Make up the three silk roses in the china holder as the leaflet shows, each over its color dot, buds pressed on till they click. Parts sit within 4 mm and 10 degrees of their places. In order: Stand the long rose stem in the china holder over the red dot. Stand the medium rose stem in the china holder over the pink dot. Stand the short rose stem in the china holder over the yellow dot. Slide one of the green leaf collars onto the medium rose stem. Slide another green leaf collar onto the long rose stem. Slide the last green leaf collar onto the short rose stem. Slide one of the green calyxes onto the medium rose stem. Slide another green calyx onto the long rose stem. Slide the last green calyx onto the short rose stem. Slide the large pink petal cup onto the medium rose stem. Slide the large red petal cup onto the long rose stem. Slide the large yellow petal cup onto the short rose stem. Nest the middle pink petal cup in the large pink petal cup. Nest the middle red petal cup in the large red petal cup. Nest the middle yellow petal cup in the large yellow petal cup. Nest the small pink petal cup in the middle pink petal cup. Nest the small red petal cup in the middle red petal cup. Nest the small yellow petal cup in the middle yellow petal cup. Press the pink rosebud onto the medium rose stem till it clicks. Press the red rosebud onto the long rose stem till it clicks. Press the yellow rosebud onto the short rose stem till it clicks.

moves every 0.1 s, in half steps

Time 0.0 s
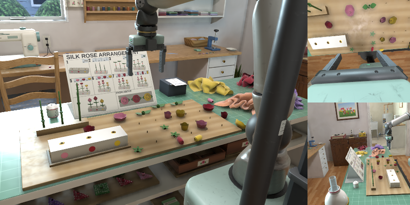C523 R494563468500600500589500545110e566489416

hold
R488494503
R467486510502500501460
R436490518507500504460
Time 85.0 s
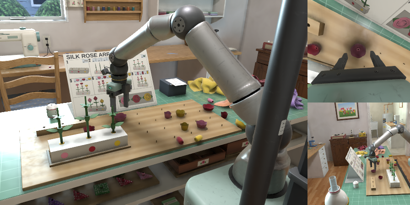C523 R465616504500600500555500584071e525518448

R498524499
R498544499
R500546498
R500534500500500500497
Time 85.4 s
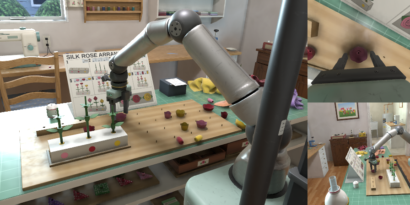C523 R465624503500600500555500584070e522520449

R500516500
R500506500500500500497
hold
R500500500500500500497
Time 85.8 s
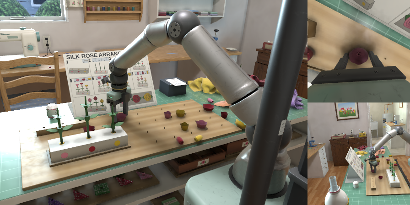C523 R465625503500600500555500584065e522521450

hold
R500500500500500500497
hold
R500500500500500500497
hold
R500494500
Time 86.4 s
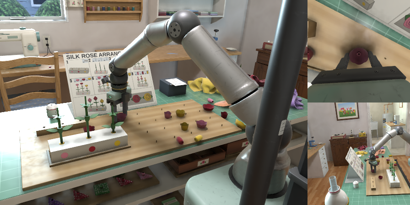C523 R465625503500600500555500584059e522521450

R500472500
R498444499
R494412491
R489392480
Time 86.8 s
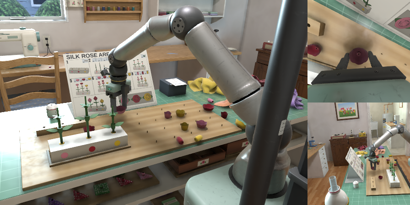C523 R464614503500600500555500584059e525517447

R477390458500498500500
R464400437
R451420419500498500500
R445442404
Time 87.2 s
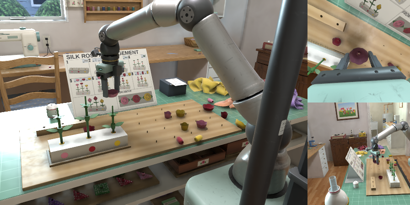C523 R457592490500600500553500585059e528510438

R441454397498498500500
R439458396
R439460396500498500500
R439460394
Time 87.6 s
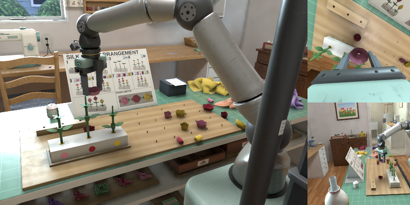C523 R444582467500600500552500585059e525508428

R439460394500498500500
R440464398
R443474403500498500500
R449486412500496500500
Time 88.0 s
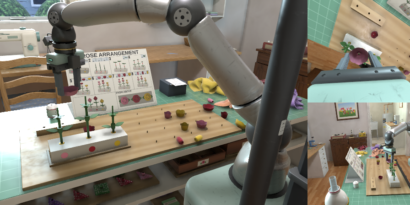C523 R431574444500600501551500586059e518511420

R464508437
R479524464
R490520486498500500500
hold
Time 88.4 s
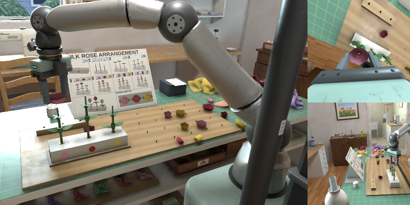C523 R425577434500600500550500586059e514515417

hold
hold
R500512500
R500522500
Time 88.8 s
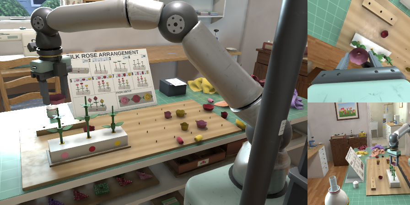C523 R425578434500600500550500586059e514515417

R500524500
R500518500
R500510500
hold
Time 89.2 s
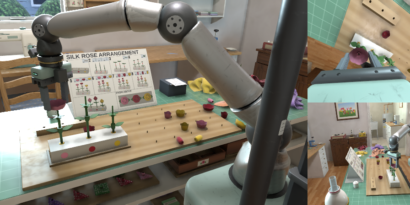C523 R425582434500600500550500586059e514515417

hold
R500518500
R500534500e494504493
R500530500
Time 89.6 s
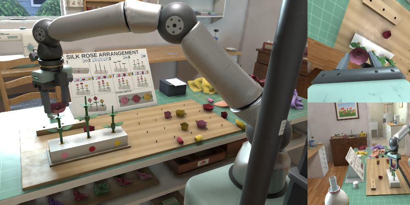C523 R425586434500600500550500586059e513515417

R500516498
hold
R500502500500500500510
hold
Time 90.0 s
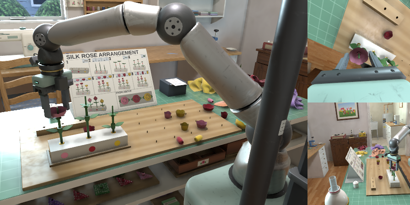C523 R425588434500600500550500586069e513516416

hold
hold
R500494500
R500468500
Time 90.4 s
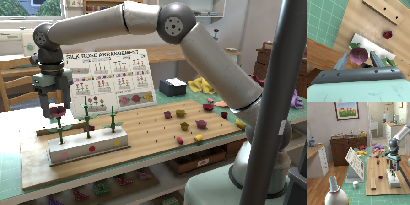C523 R425587434500600500550500586069e513516417

R505442503
R525432517
R548440535
R576460555
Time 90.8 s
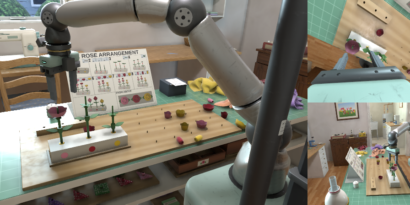C523 R433573440500600500550500586069e519510417

R595484567500502500500
R602500571
R602510571500502498503
R602518571
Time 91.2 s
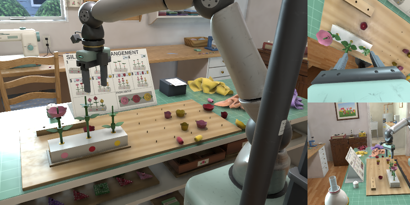C523 R455574455500600500551500586072e535500420

R603522573
R602522571
R600524572
R600524572
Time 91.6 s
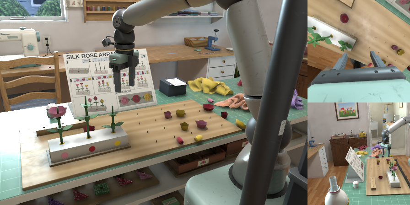C523 R478579471500600500551500586072e548495422

R602524571500502500500
R602522571
R600522572
R600524572
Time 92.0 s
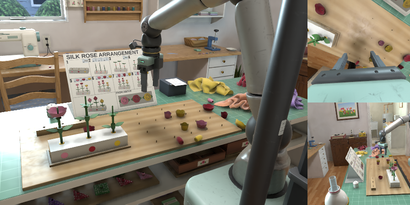C523 R497584485499600499552501585072e556493425

R600524572502502500500
R602524571
R602522571
R600524572e503508528
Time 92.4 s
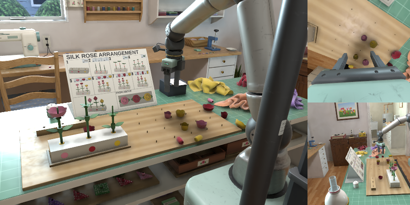C523 R520589501499600500553500585072e560493429

R600524572500502498500
R600524570
R599526568
R594530565
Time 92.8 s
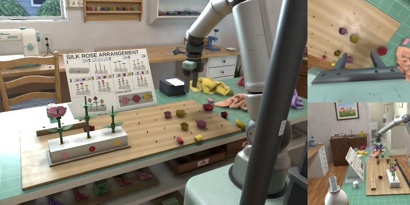C523 R545595519500600499553500585072e561496438

R588532563502502500500
R583536560
R576540555
R565550548
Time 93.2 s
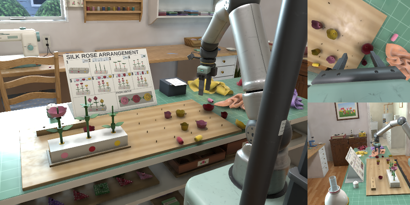C523 R562604532500600500554500584072e563501451

R555556538
R535556524
R517550512
R507528502
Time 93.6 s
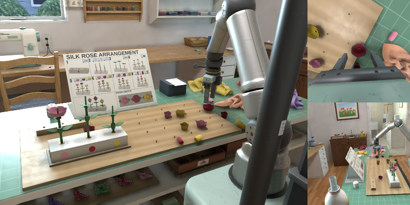C523 R569615536500600500554500584072e564507460

R502510500
hold
hold
R500522500
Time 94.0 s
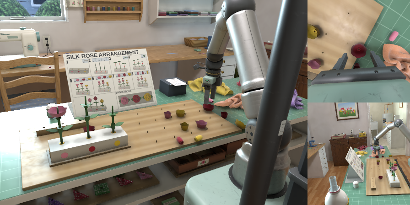C523 R569616536500600500554500584072e564507461

R500544502
R499546502
R500534500500500500497e490514517
R500518500
